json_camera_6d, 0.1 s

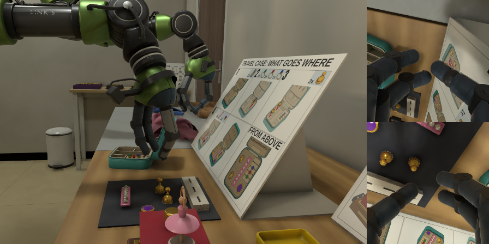R -51 50 529, 0 95 33, -68 -24 70, 20, tips 0 -19 146, 12 18 147, -12 18 146. L 25 -40 804, -21 98 -4, 95 22 24, 5, tips 0 12 145, 12 -18 147, -12 -2 143. Base. Camera 1040, 3 -98 -20
{"right": {"position": [-0.051, 0.050, 0.529], "rotation": [-0.735, 0.221, -0.640, -0.678, -0.240, 0.695], "gripper": 0.020, "thumb": [0.000, -0.019, 0.146], "index": [0.012, 0.018, 0.147], "middle": [-0.012, 0.018, 0.146]}, "left": {"position": [0.025, -0.040, 0.804], "rotation": [-0.241, -0.009, 0.970, 0.947, 0.215, 0.237], "gripper": 0.005, "thumb": [0.000, 0.012, 0.145], "index": [0.012, -0.018, 0.147], "middle": [-0.012, -0.002, 0.143]}, "base": [0.000, 0.000, 0.000]}

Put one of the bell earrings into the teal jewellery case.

{"right": {"position": [-0.028, 0.060, 0.491], "rotation": [-0.704, 0.260, -0.661, -0.710, -0.240, 0.662], "gripper": 0.020, "thumb": [0.000, -0.019, 0.146], "index": [0.012, 0.018, 0.147], "middle": [-0.012, 0.018, 0.146]}, "left": {"position": [0.025, -0.040, 0.804], "rotation": [-0.241, -0.009, 0.971, 0.948, 0.212, 0.237], "gripper": 0.005, "thumb": [0.000, 0.012, 0.145], "index": [0.012, -0.018, 0.147], "middle": [-0.012, -0.003, 0.143]}, "base": [0.000, 0.000, 0.000]}
